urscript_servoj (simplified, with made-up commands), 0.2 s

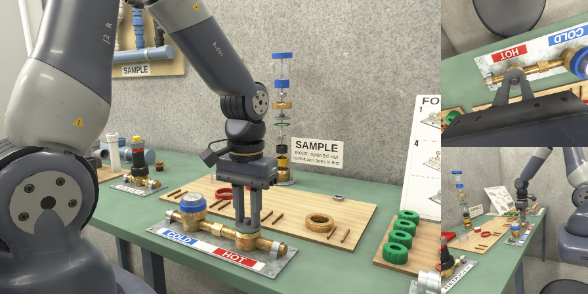R joints 13 28 110 0 42 -12, 395 -78 65, -1 0 -100, 1 100 0, 24. Torso joints 466. Base. Camera -89 -372 340, 79 57 -23, 58 -81 -4
servoj([0.2265, 0.4804, 1.9270, -0.0050, 0.7388, -0.2150])
rq_move(199)
set_torso([0.466])
set_base([0.000, 0.000, 0.0000])

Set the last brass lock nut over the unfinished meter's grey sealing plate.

servoj([0.2356, 0.4859, 1.8926, -0.0055, 0.7680, -0.2280])
rq_move(110)
